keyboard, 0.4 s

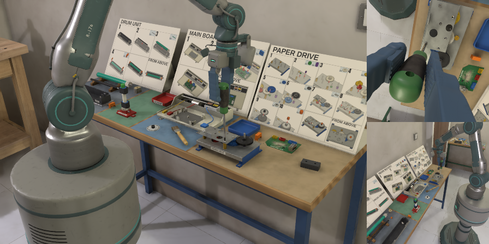R 99 526 1192, -7 100 -7, 71 10 70, 31. Base. Camera 741, -3 46 89, 100 6 0

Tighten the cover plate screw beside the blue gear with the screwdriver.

> d1 e4 x13
